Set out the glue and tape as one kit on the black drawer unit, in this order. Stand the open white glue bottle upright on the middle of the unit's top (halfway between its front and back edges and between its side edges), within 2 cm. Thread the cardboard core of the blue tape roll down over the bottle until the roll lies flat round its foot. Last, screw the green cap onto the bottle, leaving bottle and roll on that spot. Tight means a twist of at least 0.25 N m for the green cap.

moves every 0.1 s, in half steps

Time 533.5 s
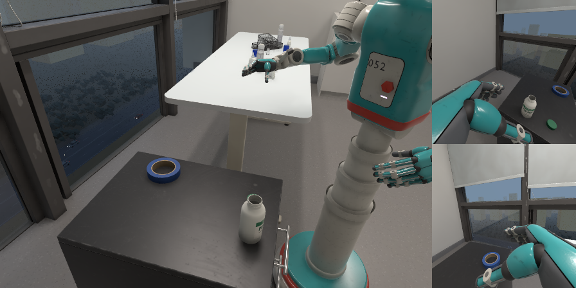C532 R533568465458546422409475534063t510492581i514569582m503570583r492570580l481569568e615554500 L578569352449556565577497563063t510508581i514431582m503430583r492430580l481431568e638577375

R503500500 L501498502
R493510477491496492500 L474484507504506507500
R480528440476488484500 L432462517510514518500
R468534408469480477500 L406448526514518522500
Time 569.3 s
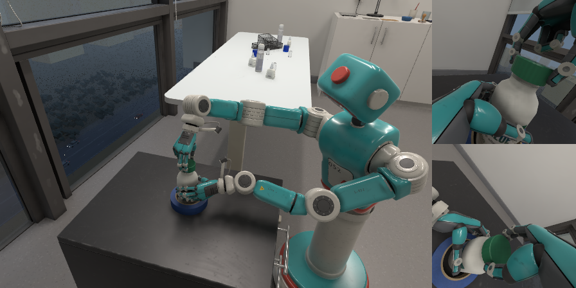C532 R483612403500600500463500407036t510508582i516554582m505554583r493528537l486528533e531591447 L483627403423524559561500579063t510508581i514431582m503430583r492430580l481431568e572624382

R507518502
R506512500
hold
hold
Li500504501m500505500r500505500l500504502
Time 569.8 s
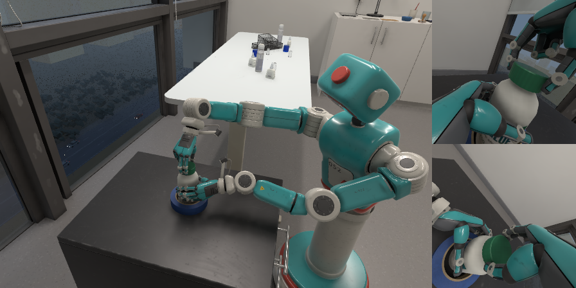C532 R483614404500600500463500407036t510508582i516553582m505554583r493528537l486528533e531593448 L483627403423524559561500579063t510508581i514431582m503430583r492430580l481431568e572624382

Li500505501
Li500506500m500505500r500505500
Li500504500m500505500r500505500
Li500504500m500505500r500505500l500504502
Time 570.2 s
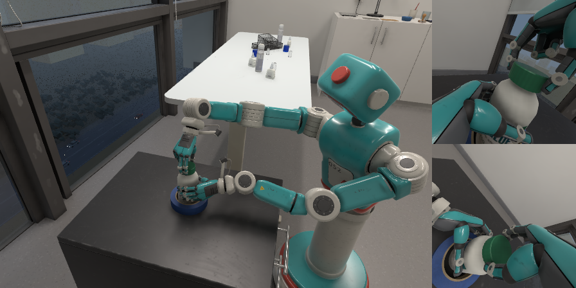C532 R483614404500600500463500407036t510508582i516553582m505554583r493528537l486528533e531593448 L483627403423524559561500579061t510508581i514437583m503436583r492436580l481435570e572624382

Li500501500m500505500r500505500l500512503
Lt500495501i500502500m500501500r500505500l500505502
Lt500487503i500505501m500502500r500501500
Lt500480503i500509501m500504500r500502500
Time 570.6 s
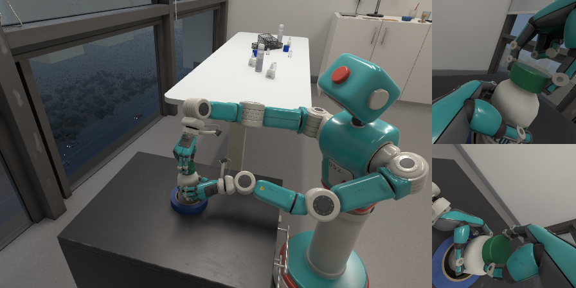C532 R483614403500600500463500407036t510507582i516553582m505554583r493528537l486528533e531593448 L483627403423524559561500579058t510506582i514439583m503438583r492439580l481441572e572624382

Li500510501m500505500r500503500l501501500
Lt501482502i500512500m500508500r500504500
Lr500505500
Ll500502501
Lt500482502i499510500
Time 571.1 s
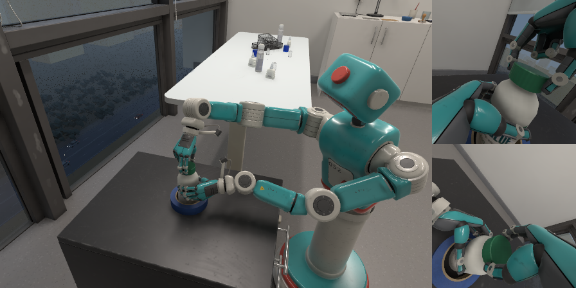C532 R483614403500600500463500407036t510507582i516553582m505554583r493528537l486528533e531593448 L483627403423524559561500579055t510504582i514440583m503439583r491439580l482441572e572624382

Rt503520497m499489498
Ll499500500
hold
hold
L506496498
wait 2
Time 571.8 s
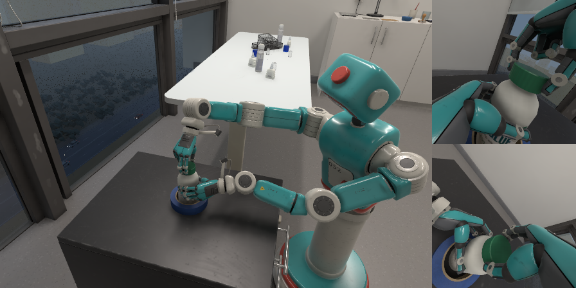C532 R483614403500600500463500407036t511507582i516553582m505554583r493528537l486528533e531593448 L483627403423524559561500579055t509505582i514440583m502439583r491439580l481442572e572624382

R504502502500540500500t502524494i498490499m499488497 Lt501477502i500512500r501505500l501500500
R504500502500580500500t503535487i498483497m499482494r500500501 Lt502463498i500520498m500511498r501507500
R505500503500596500500t504538484i498481496m499480493 L506498498t503459496i500522497m500513498l500501500
R504502502501598502500t504538483i498479495m499478492 Lt503459496
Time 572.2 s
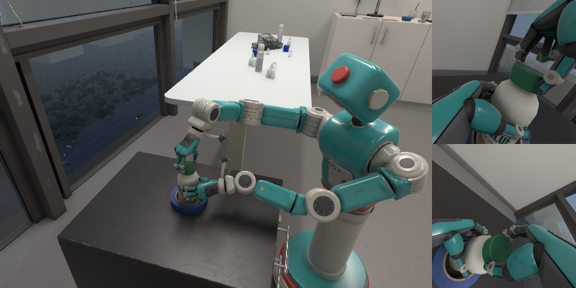C532 R483614404501600500426500432035t511509582i516553583m504554583r493528537l486528533e531594454 L483627403423524559561500579053t509503582i514441583m502439583r492440580l482442572e572624381

R503502500501600502500t503538483r500501500 Lr500507500
R503502500500600500500i498478494 Ll500502501
R503500503498600501500
R503502503501598502500e509486434
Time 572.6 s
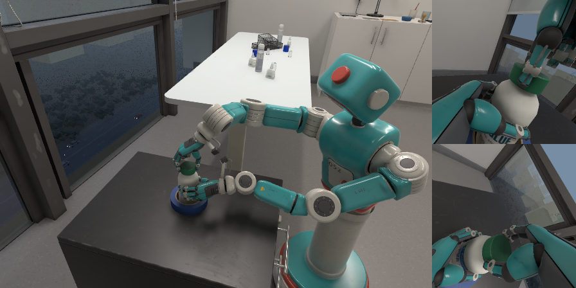C532 R483614403500600499400500497034t512509582i516553583m502553583r493529537l486528533e531591448 L483627403423524559561500579053t510503582i514441583m502440583r492440580l481442572e572624381

R503502503501594502500
R503500503500588500500t501537484i497480495
R505500503500564500500t499520496i499490499m501490498
Rt500501500i501501500m500501500
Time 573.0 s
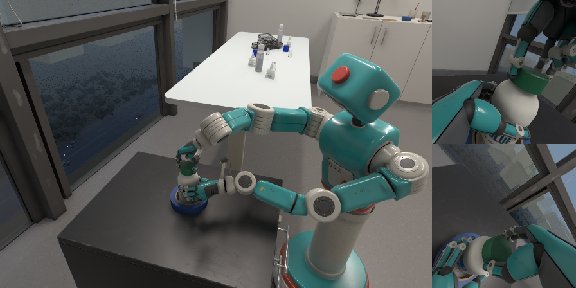C532 R483614403500600499415500553035t512508582i515553583m502553583r493529537l486528533e535589433 L483627403423524559561500579053t510503582i514441583m502440583r492440580l481442573e572624381

R507500505501508502500t501498500i501503500m500503500 Li499521497r501507500l500501500
Rt501497500i500505500m499504500
Rt500492499i500509500m500509500r500499502l500499501
Rt498493499i500505500m501505500l500499502
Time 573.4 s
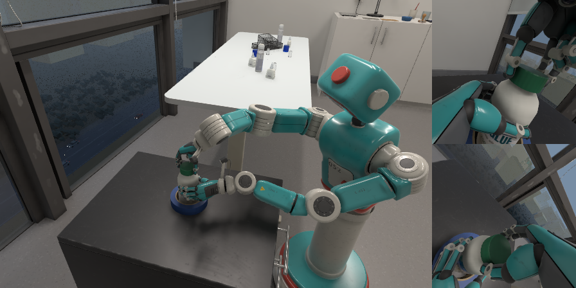C532 R483614404500600500417500556045t513503582i516559583m502558583r493529538l485528534e535589432 L483627403423524559561500579053t511503583i514441583m502440583r492441580l482443573e572624381

Rt498497500i499501500m502501500r500498504l500499504
Rt498502500r500500503l500499502 Lt500460495m501512498l500499500
R506498500500478500500m501499500l501499502
R506500500500444500500r500500501l501499502
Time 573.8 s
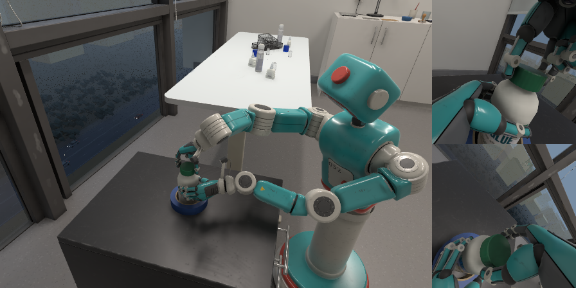C532 R483614403500600500414500551048t510501582i516560583m504559583r493528542l485526537e535589434 L483627403423524559561500579052t512503583i514441583m503440583r492441580l481443573e572624381

R505500503500418500500r500500501 Lt499461495i500522497
R505500503500406500500t500501500e482508571
R506498500500402500500r500500501l500500501
R506498500500402500500
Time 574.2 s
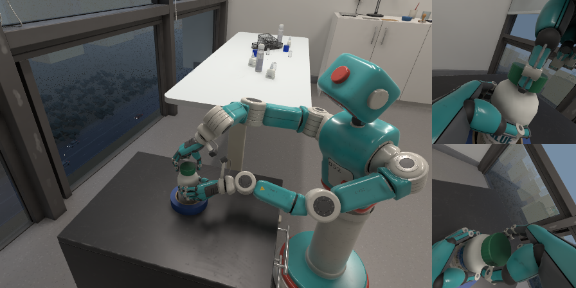C532 R483614404500600500401500489047t510502582i515560583m504559583r493527543l486526539e531591450 L483627403423524559561500579052t511503583i514441583m503440583r492440580l481442572e572624381

R506498500500400500500 Lt499461496i499522497l501501500
R504500499500400500500r500499500
R503498500501402502500
R504498502501406502500r500499500
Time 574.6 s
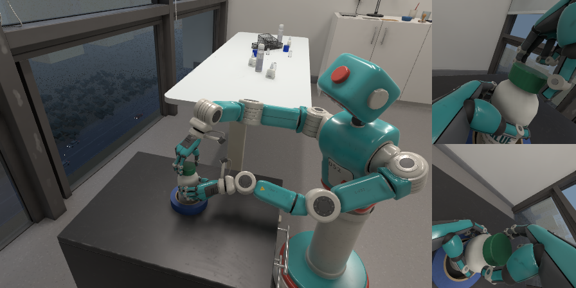C532 R483614404500600500433500426047t510502582i515560583m504559583r493527543l486526539e531594454 L483627403423524559561500579053t510503583i514441583m503440583r492440580l482442572e572624381

R506500500501416502500t500507500i500496500m500495500
R507500499500448500500 Ll500502501
R508500501500480500500i500496500m500495500
Rt499500500i500495500m501500500
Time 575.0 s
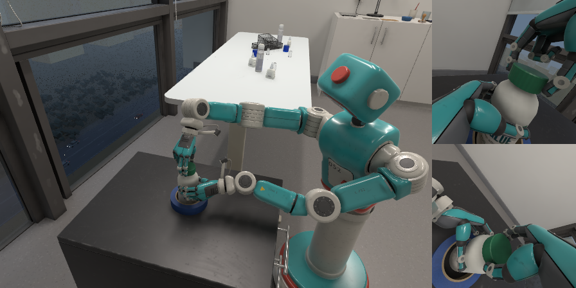C532 R483614403500600499467500406039t510507582i515557583m504556583r493526543l486526539e531593447 L483627403423524559561500579053t510503582i514441583m503440583r492440580l482442572e572624381

Rt500506500i500497500m500497499
R506500500501500502500t501522496i499490499m500489497r500501499l500500499
Rt503534488i499484497m500482494r500500498l501500498
R507498502i499483497m500483495
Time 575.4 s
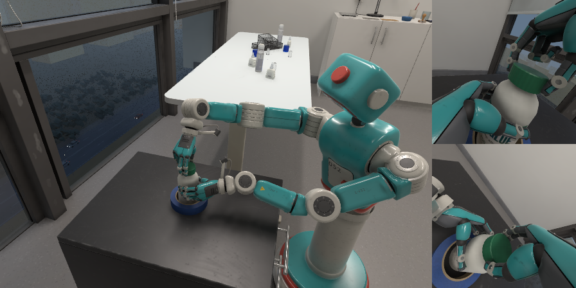C532 R483614404500600500467500406035t511509582i516555583m504555582r493527542l486526538e531593447 L483627403423524559561500579053t510503582i514441583m503440583r492440580l482442573e572624381

R507498502500506500500t503533487i498482497m500482495r500500498
R506498500500538500500r500500498l500500498 Lt501462496l500501500
R506498500500570500500
R507500502500590500500r500500498e499498530
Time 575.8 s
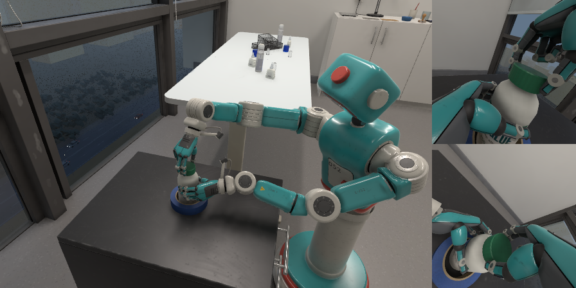C532 R483614404500600501444501417035t510510582i516555583m504555583r493526540l486526536e531594452 L483627403423524559561500579053t510503582i514441583m503440583r492440580l482443573e572624381

R506500500498598501500
R504500499498600501500r500500498l500501499
R503498500498600501500
R503498500500602500500
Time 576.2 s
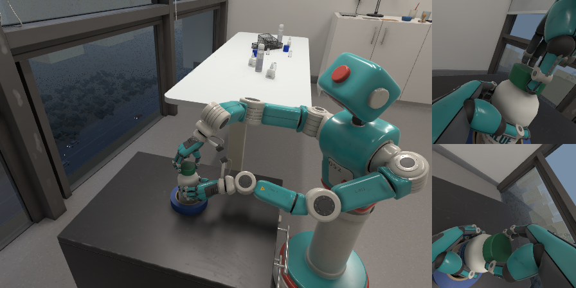C532 R483614404500600500403500474035t510510582i516555583m504555583r494526538l486526535e531592452 L483627403423524559561500579053t510503582i514441583m503440583r492440580l482443573e572624381

R503498500498602501500
R503500500498596501500
R504500502498588501500
R505498503500570500500t502520495i499491499m500490498l500500499
